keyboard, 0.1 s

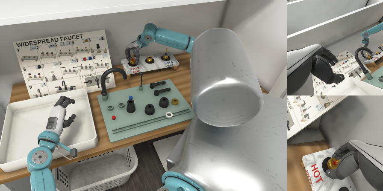R -49 621 945, 1 100 0, -74 0 67, 41, tips 15 19 125, 21 74 126, 4 75 126. L -264 561 508, 16 52 84, 8 84 -53, 40, tips 15 -19 124, 21 -75 125, 4 -74 125. Base. Camera 709, 1 69 73, 100 -2 0

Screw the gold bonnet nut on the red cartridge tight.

R> d1 q10 x1
